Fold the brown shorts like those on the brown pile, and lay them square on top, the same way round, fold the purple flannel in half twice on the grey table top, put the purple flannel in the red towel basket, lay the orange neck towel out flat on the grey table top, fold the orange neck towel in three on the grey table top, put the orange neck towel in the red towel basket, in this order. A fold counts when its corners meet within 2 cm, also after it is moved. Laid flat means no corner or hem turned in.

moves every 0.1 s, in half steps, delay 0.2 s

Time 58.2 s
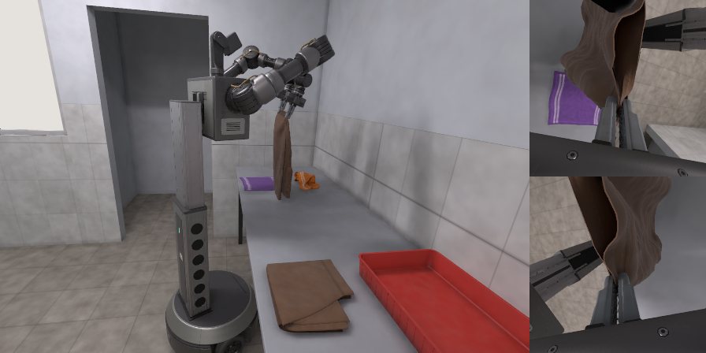C518 R535528610465594497590534526004e559451545 L526524644470594481409466476006e481445659

R516498509498468509500 L476498495498468509500e482508542
R514498509497472507500 L478498494498474509500e481504537
R509498506499478504500 L485498495497480507500e485502526
R506500501498486502500 L491498496499488504500
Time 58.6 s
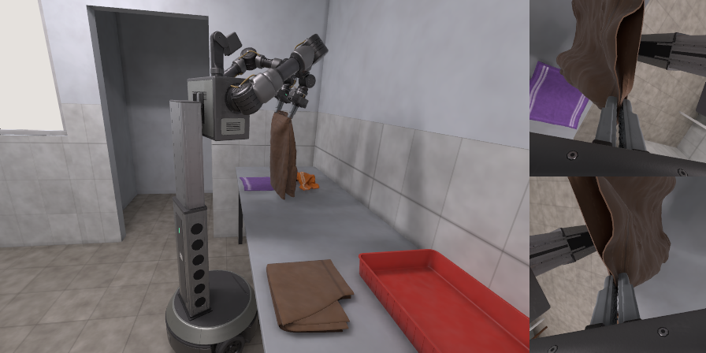C518 R539528612461591488580540545004e554449554 L521524643470591473419460457005e477446668

R504500497498492502500
L497498496500498500500
L500498498
hold
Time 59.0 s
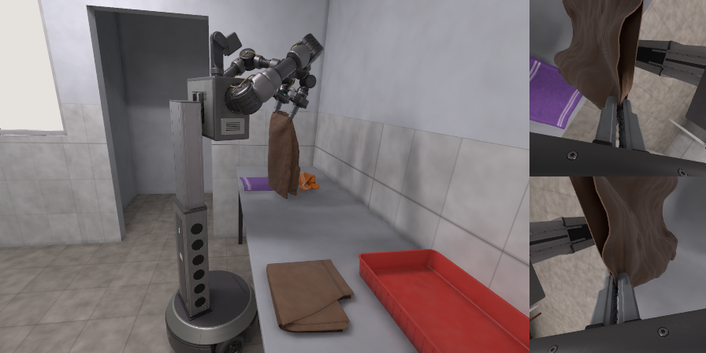C518 R540527612460590484575542552004e550448560 L520523643470590470423458451005e475447672

R498500500
hold
hold
B499500505
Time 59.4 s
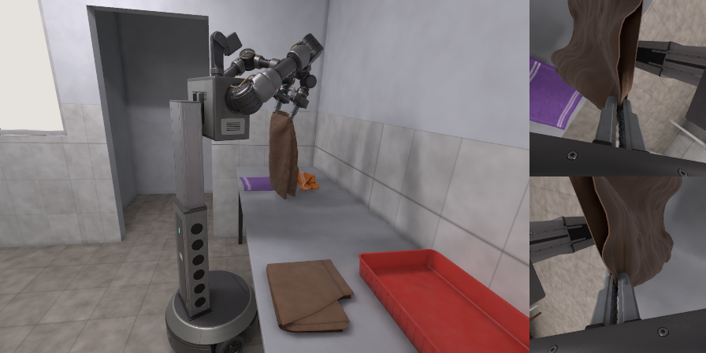C518 R540527612460590483574542552004e550448560 L520523643470590470423458451005e475447672

B498500513
B497500523
R496498503 L495498503 B496500533
B495500542
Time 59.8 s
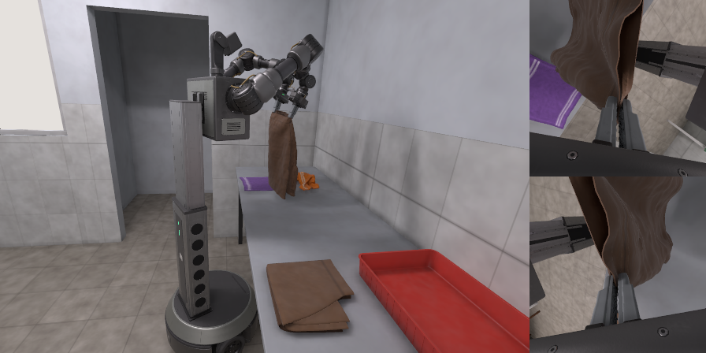C518 R539528614461590483573542553004e550448561 L518523644470590469424458450005e473447673

R495498503 B494500551
B493500558
L496498501 B491499564
R498498498 L496498499500498500500 B491499570
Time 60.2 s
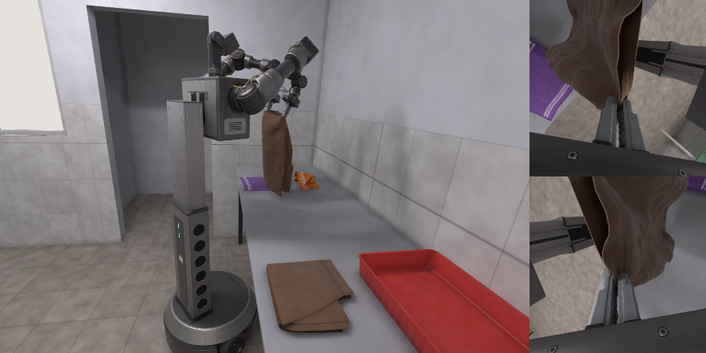C518 R529528627463590477566542562004e547448574 L504523654475590465432458440005e458447675

B490499574
B490499578
R498500500 B489499582
B489499584
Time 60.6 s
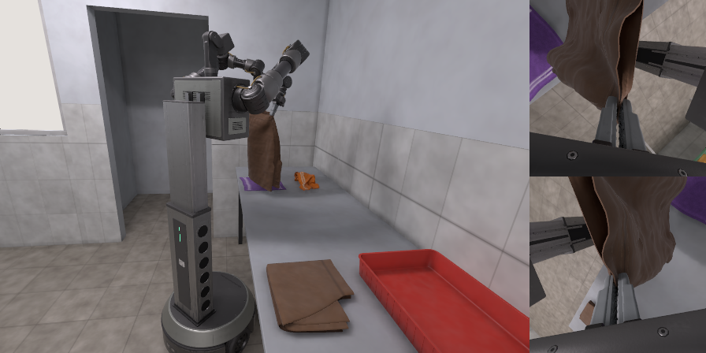C518 R511527642469590470551542575004e540448594 L481523664483590461446458427005e432447676

B489499584
B490499582
B490499581
B490499579
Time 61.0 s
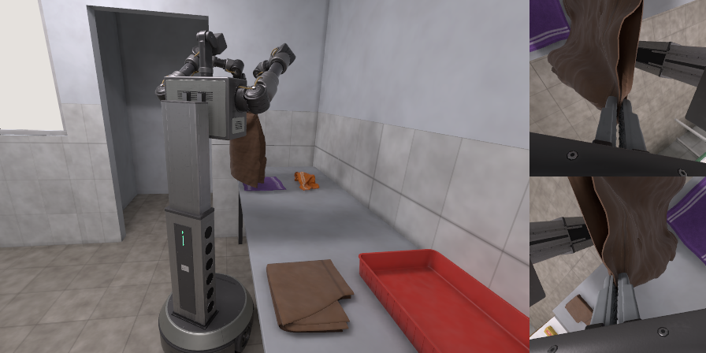C518 R486528656477590463531542585004e526448616 L451523669493590458466458416005e401447669

B490499573
B491499568
B492499563
B493499556
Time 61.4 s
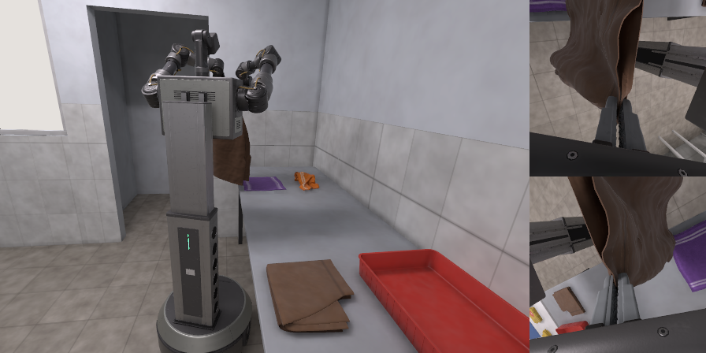C518 R460528663486590459511542590004e508448633 L424523668503590457485458410005e374447656

B494500549
R504500499 B495500539
L504498501 B496500531
R506500499 L504498501498500502500 B497500522
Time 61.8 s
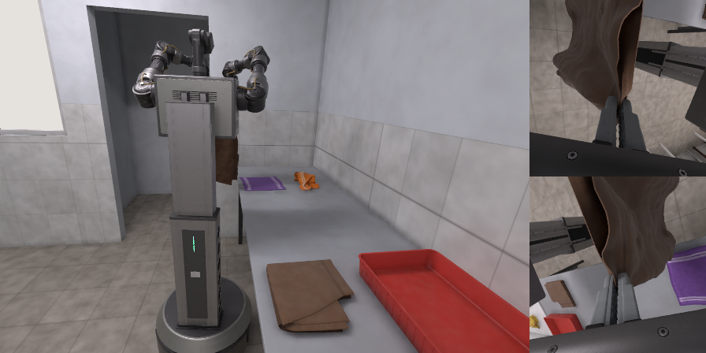C518 R442527664493590458497542591004e493448643 L405523663510590458500458409005e357447643

B498500513
L504500499 B498500504
B494500500
R504498499 B487500499
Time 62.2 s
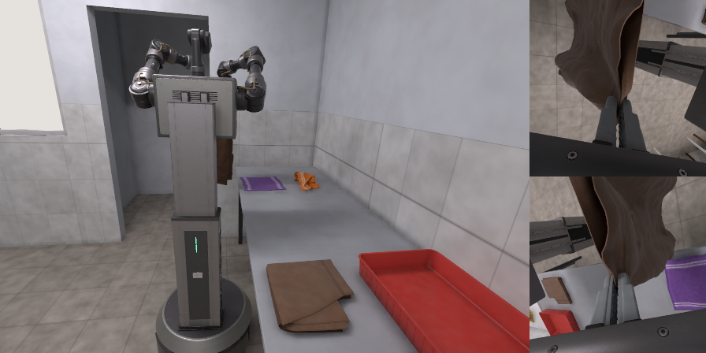C518 R436528663495590457492542590004e486448646 L399523661512590458505458410005e352447636

B478500500
L498494490502500500500 B471500499
B463500499
B456500499
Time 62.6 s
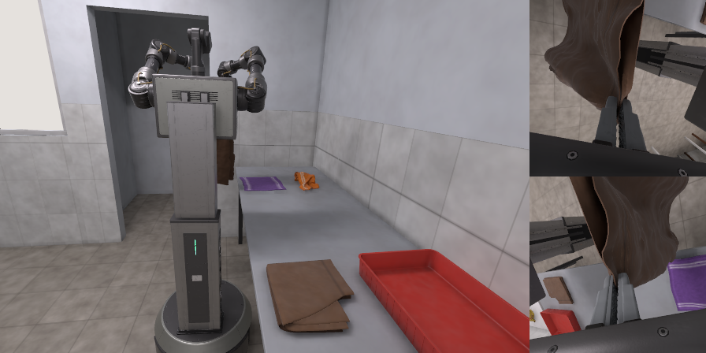C518 R437528658495590457492543590004e487448641 L400524655511590458505457410005e352447631

L501498494 B450500500
B446500500
R502500498500500500500 B441500500
B435500500
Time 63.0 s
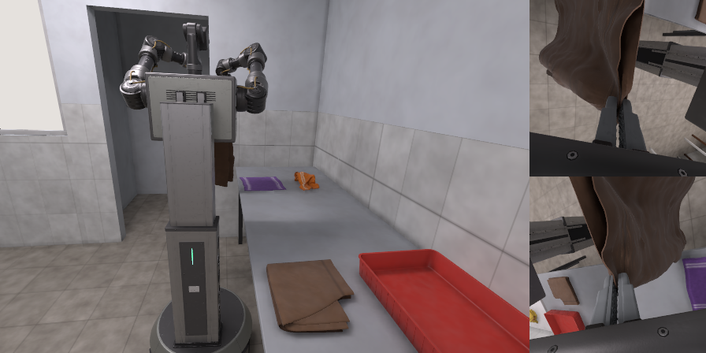C518 R438527638495590457492542590004e488448623 L401523635512590459505458409005e353447613

B431500500
B429500500
B427500500
B427500500
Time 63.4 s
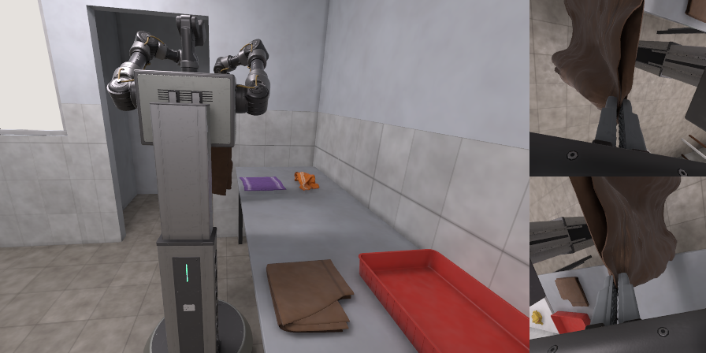C518 R440528611495590457492543590004e490448597 L403524608512590459505458409005e355447587

B425500500
R500500502 B426500501
B429500501
L500498498 B432500501
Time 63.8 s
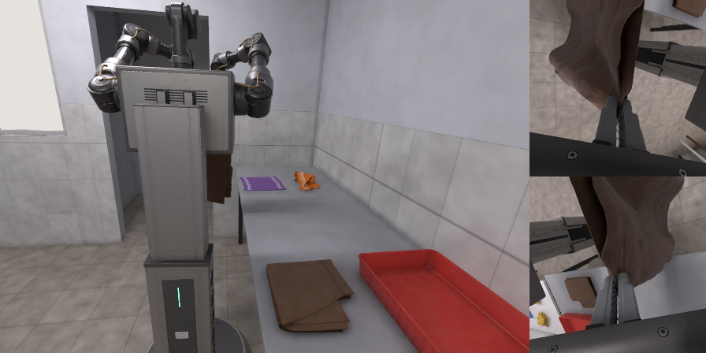C518 R442528579495590457492542590004e492448566 L405523576512590459505458409005e357447556

B434500500
B438500500
B444500500
B450500500
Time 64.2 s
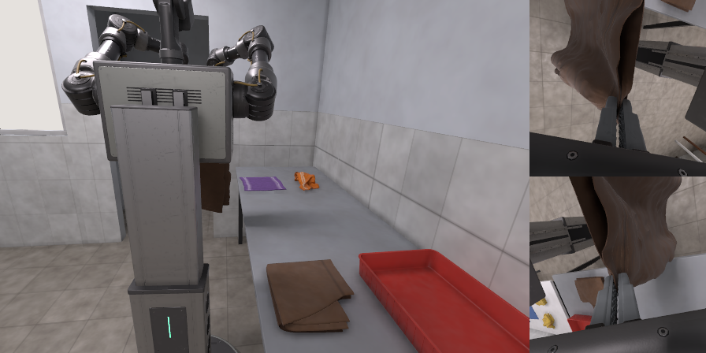C518 R444527550495590457492542590004e494448536 L407523547512590459505458409005e359447526

B455500500
B461500500
B469500500
B476500500
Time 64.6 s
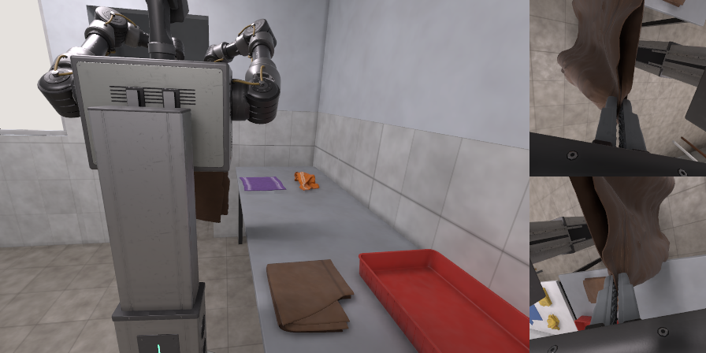C518 R445527529495590457492542590004e495448514 L408523526512590459505458409005e361447504

B484500501
B492500501
B498500499
B501500493
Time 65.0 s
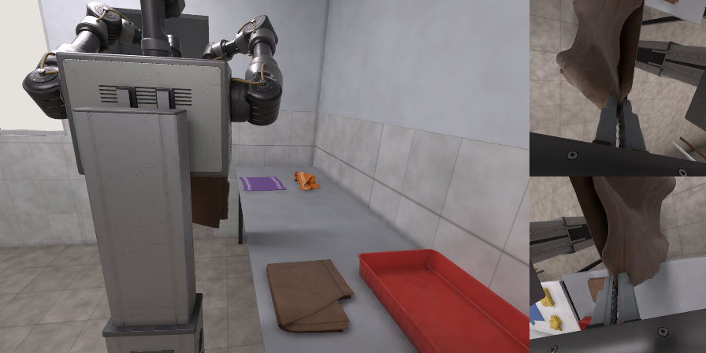C518 R446527519495590458492542590004e496448504 L409523517512591459505458409005e361447493

B502500485
B503500477
R505498497 B504500470
L505498497 B505500463
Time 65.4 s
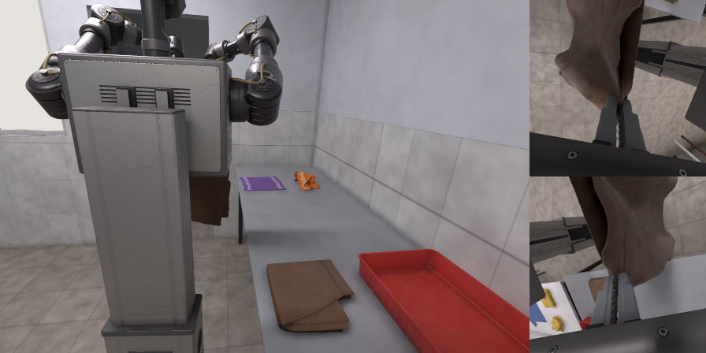C518 R448528521494590457494542590004e498448502 L412524519511590458503458409005e363447495

L504498499 B506500457
B507500450
R502500502 B507500444
L502500500 B508499439
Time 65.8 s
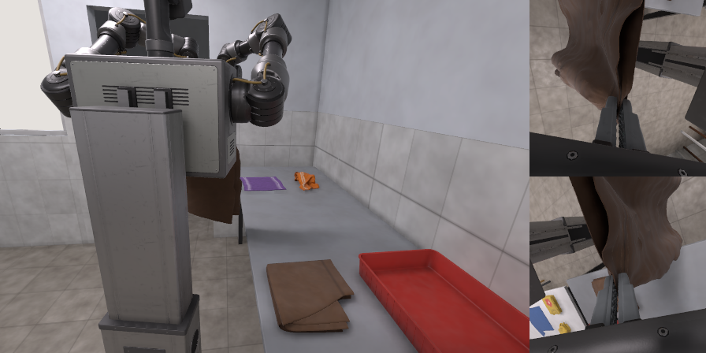C518 R462527520489590458505542591004e508448497 L425523523506590458493458409005e373447504

L504498497500502500500 B509499433
B509499430
B510499425
R502500498500502500500 B510499422
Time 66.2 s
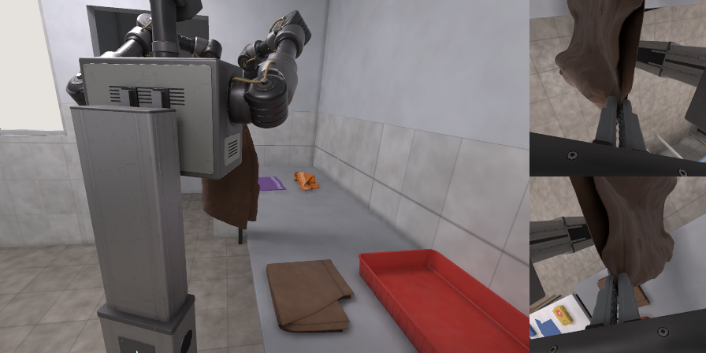C518 R483528517481590461521542588004e523448486 L448523526498590457476458413005e392447517

B511499419
B511499416
R501498496 B511499414
B511499414
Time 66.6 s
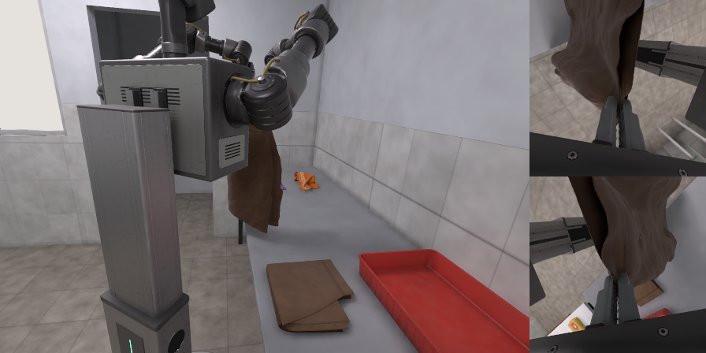C518 R508528507472590467541542581004e540448468 L476523525488590459456458421005e419447528

B511499413
L499498496 B511499414
B511499415
B511499417
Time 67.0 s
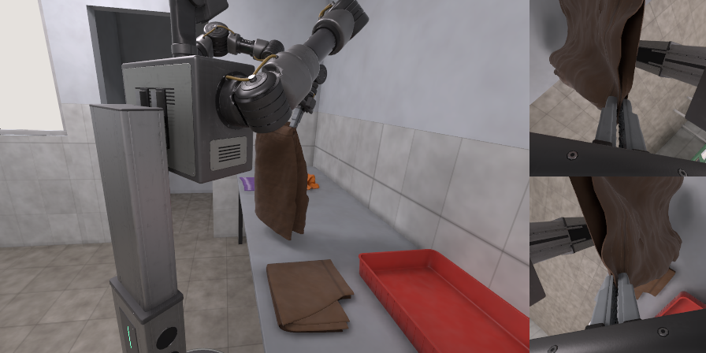C518 R533528490465590475560542567004e554448444 L506523515477590463437458435005e451447532

B511499420
B510499422
B510499426
B509499430
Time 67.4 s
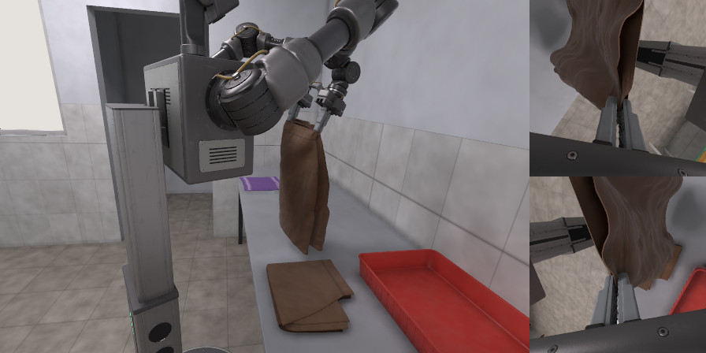C518 R551528468460590484575542551004e560448419 L531523499469590470423458452005e483447529

B509499435
R498498500 B508499440
L496498503 B507499446
B506499451
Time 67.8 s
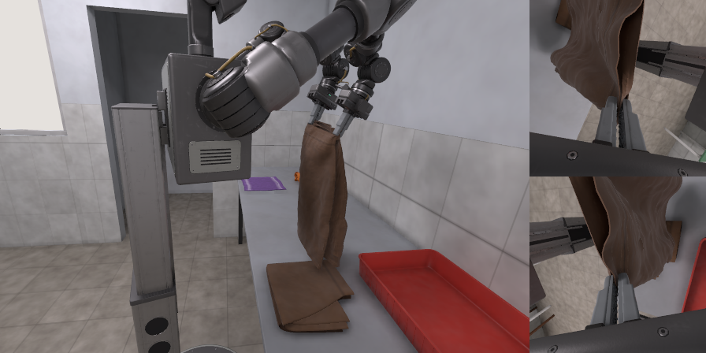C518 R561528448457590493584542535004e561448396 L548523482464590477415458468005e508447521

B505499458
B504499465
B503499472
R496498503 L496498503 B503499479
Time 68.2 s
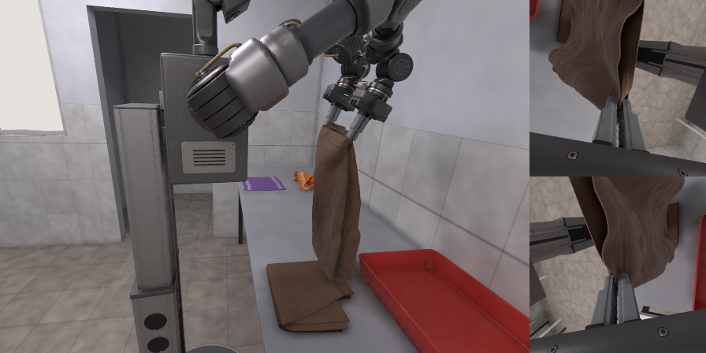C518 R566528433457590499588542523004e558448381 L558523468461590482411458480005e524447512

B502499487
R499500504
L499500504
hold
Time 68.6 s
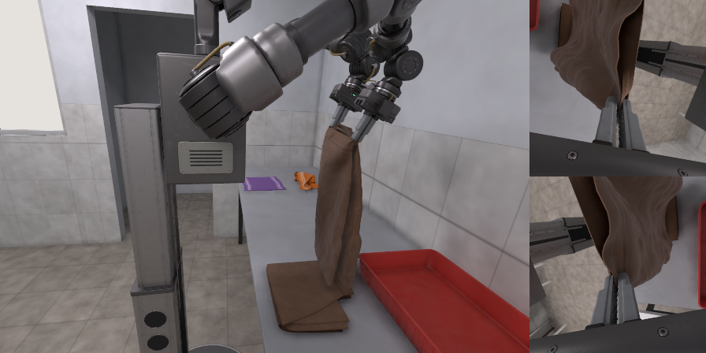C518 R567527426457590501589542518004e556448374 L561523463460590484411458485005e531447507

hold
hold
L500498498
hold
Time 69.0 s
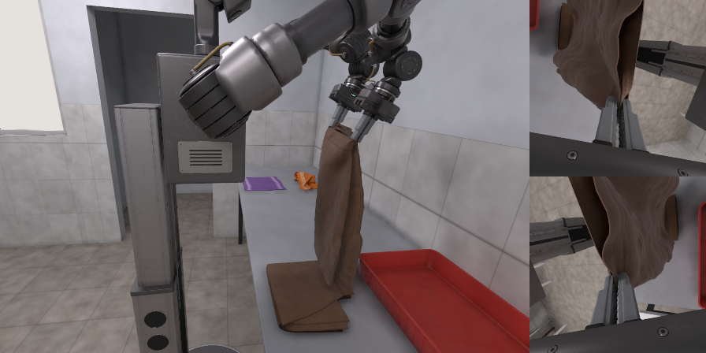C518 R567528427457590501589542518004e556448375 L560523463460590484411458485005e531447507

hold
hold
B500500500
hold
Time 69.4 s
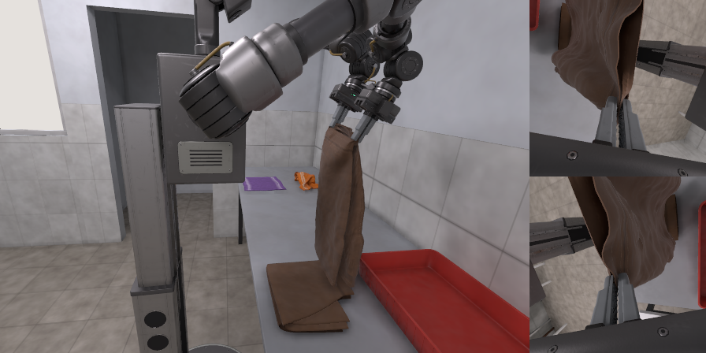C518 R567528427457590501589542518004e556448375 L561523463460590484411458485005e531447507

hold
hold
hold
hold
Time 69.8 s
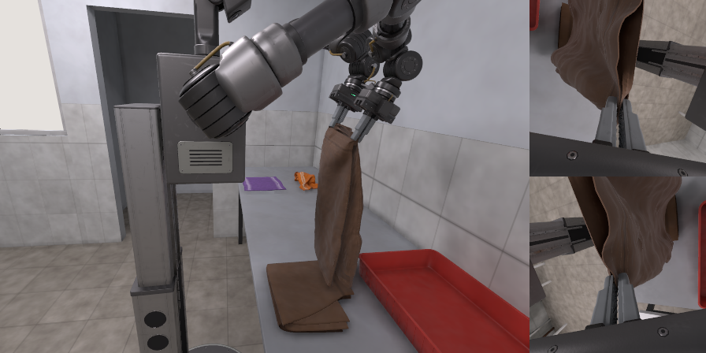C518 R567528427457590501589542518004e556448375 L561523463460590484411458485005e531447507

hold
hold
hold
hold
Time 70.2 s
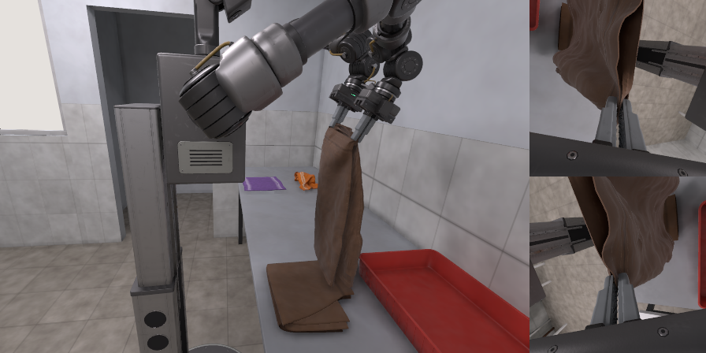C518 R567528427457590501589542518004e556448374 L561523463460590484411458485005e531447507

hold
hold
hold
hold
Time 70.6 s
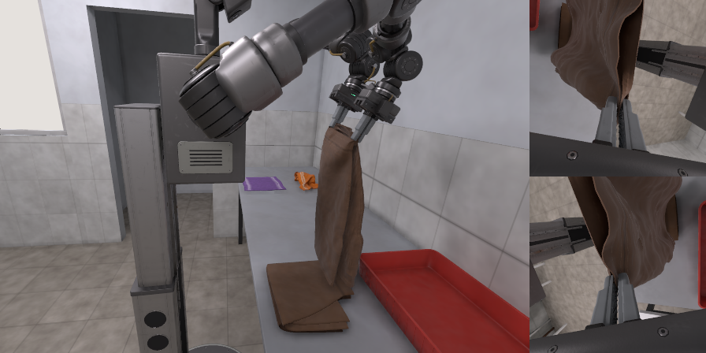C518 R567528427457590501589542518004e556448375 L561523463460590484411458485005e531447507

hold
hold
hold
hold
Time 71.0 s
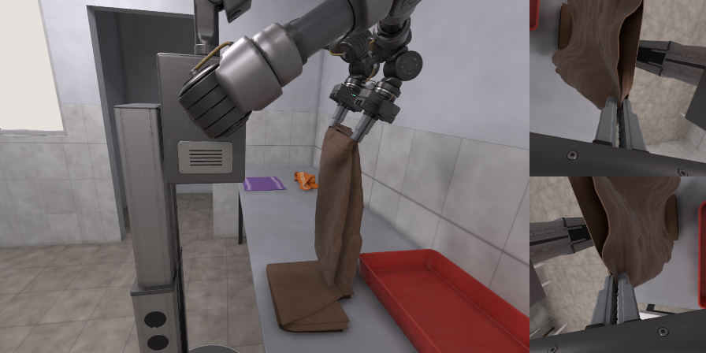C518 R567528427457590501589542518004e556448375 L561523463460590484411458485005e531447507

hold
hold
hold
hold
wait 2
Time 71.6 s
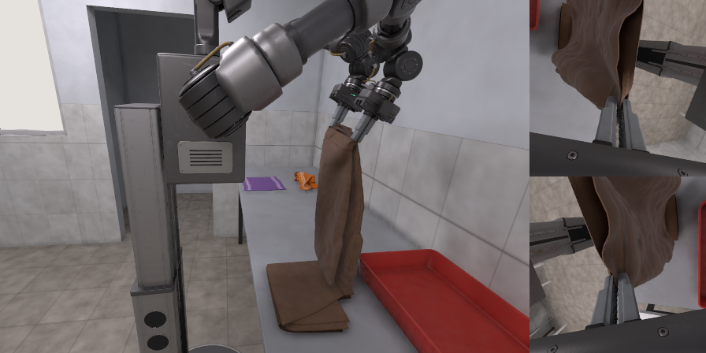C518 R567528427457590501589542518004e556448375 L561523463460590484411458485005e531447507

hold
R501500494 L503498495500502500500
R502500487500502500500 L508500488
R503500475500506500500 L514500477500506500500
R505502464500508500500 L520502465500508500500
R507504454500510500500 L526504456500510500500
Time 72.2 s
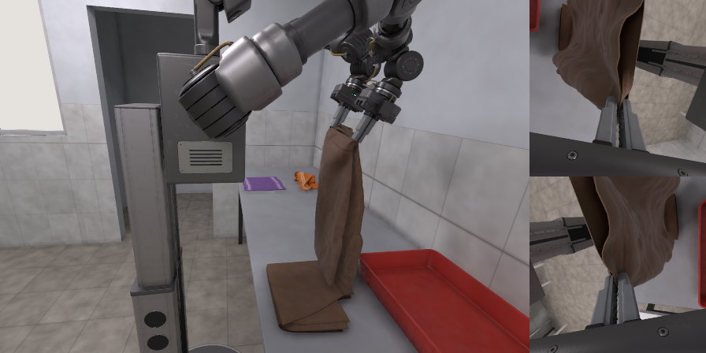C518 R568528426457590501589542517004e556448374 L562523462460590484410458486005e531447506

R508508449500510500500 L527506452500510500500
R508510449500512500500 L523508454500512500500
R507512456498512500500 L518512460500512500500
R504514460498510498500 L515514462500512500500
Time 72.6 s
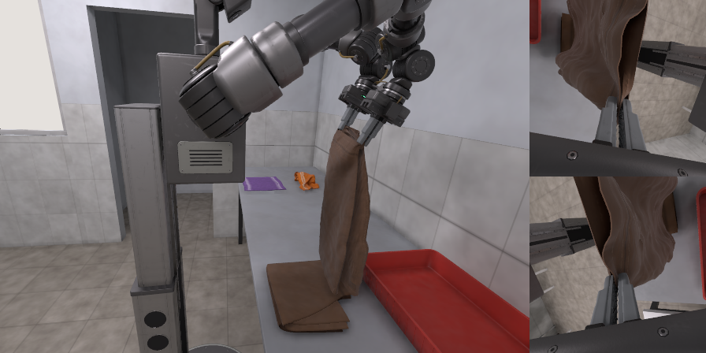C518 R569529417457590504590542512004e557449365 L566525454459590487410458492005e533448493

R503516465498510498500 L511516465500512498500
R503524463 L507522466500510498500
R501530463500506500500 L501530465
R496536468500504500500 L498536470498504500500
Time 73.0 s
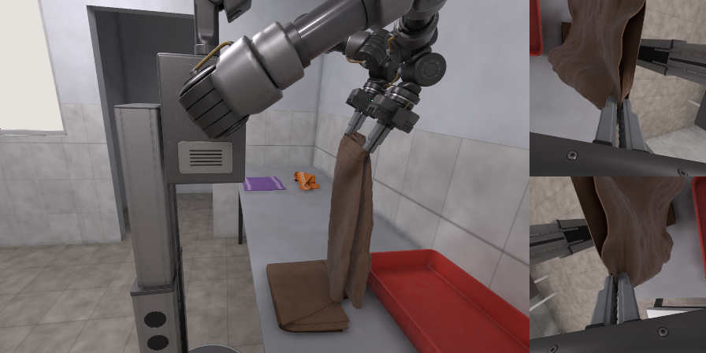C518 R570532410458590507591542505004e558451356 L569528446458590491409458499005e535451481

R489538478 L494538481
R478536490498502500500 L484536491500502500500
R467532499 L471532500
R458528502 L458528504
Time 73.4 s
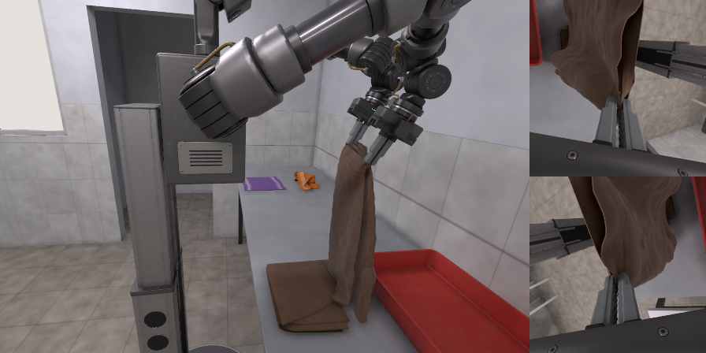C518 R569539404458590508591542503004e560455349 L569535441458590491409458501005e537456478

R451526502 L450526504
R449526500 L447524502
R451526498 L449524500
R455526499 L453524499
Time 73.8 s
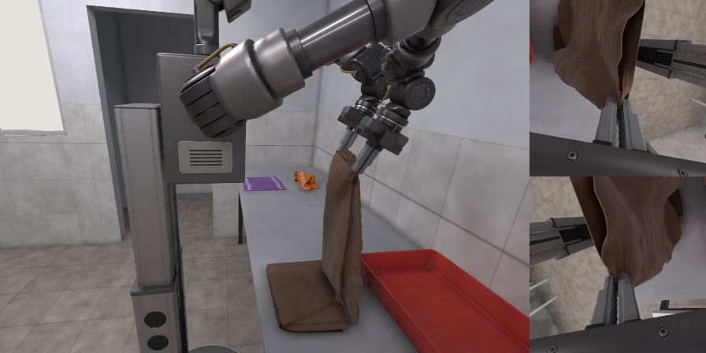C518 R561545404458590508591542502004e562459344 L561541441458591491409458501005e540459486

R457526499 L455526499
R457526499 L457526500
R455526501 L456526503
R455526501 L456524503e506516527
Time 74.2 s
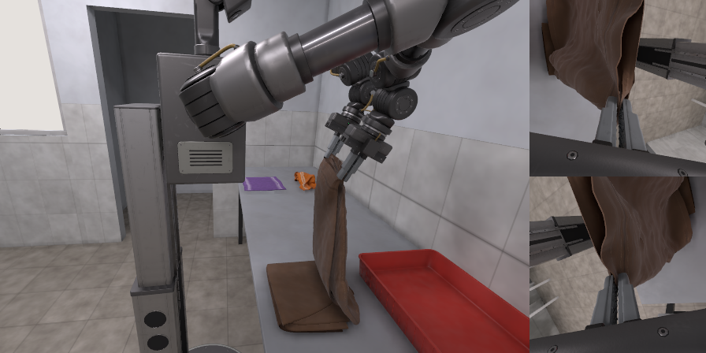C518 R552550404458590508591542502004e563463341 L552546441458591492409458501005e542463495

R455524499 L455524501e505516524
R461522498 L459522500e504516520
R465520499e504510499 L463520499e505516515
R473514499e504506499 L474514501
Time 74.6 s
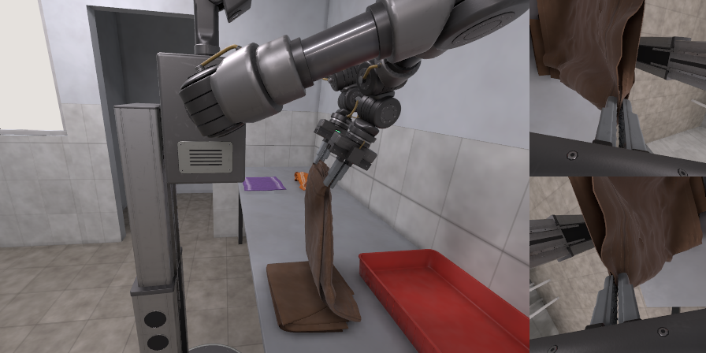C518 R544555404458590508591542502004e564467340 L544551441458591491409458501005e543466501

R484508499e502502500 L484508501
R492504500e502504500
hold
hold
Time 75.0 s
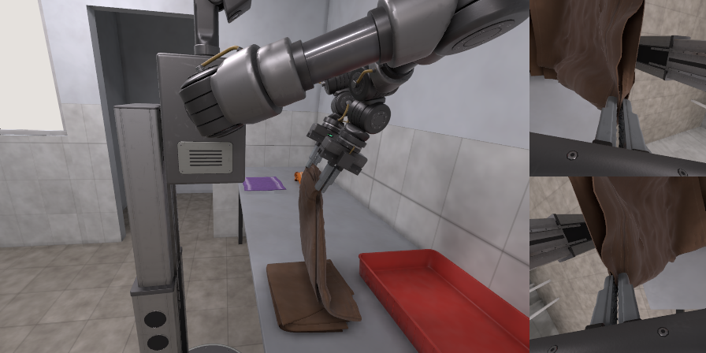C518 R540558404458590508591542502004e565469340 L539554441458590491409458501005e544469503

hold
hold
hold
hold
hold
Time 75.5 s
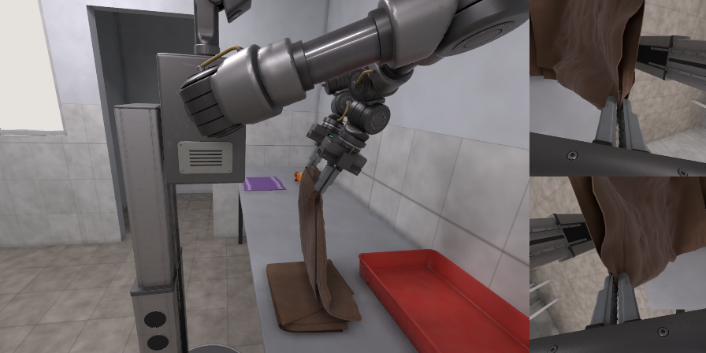C518 R539558404458590508591542502004e565469340 L539554441458590491409458501005e544469503

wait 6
R504494499500500498500 L502494502500500498500
R508488500501500494500 L509488502499500494500
R518478500499500486500 L518476500500500488500
R527468501498502480500 L527466501500500482500
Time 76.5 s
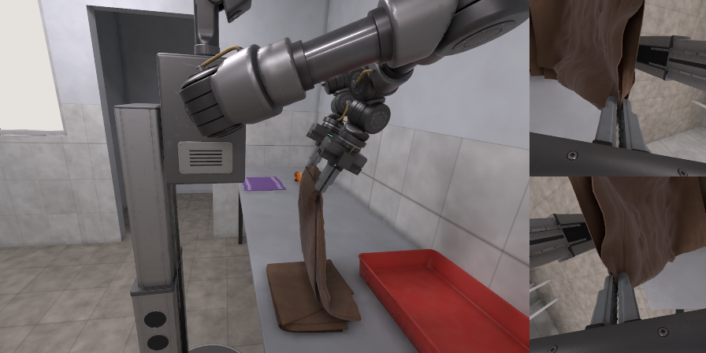C518 R540557404459591508591541503004e565469340 L540553441459591491409459501005e544469503

R535460499499502476500 L535458501501500475500
R538456498500502471500e471448500 L537454501500500471500
R539456500500500471500e471446500 L539454500500500469500
R539458500498500470500 L539456500500500469500
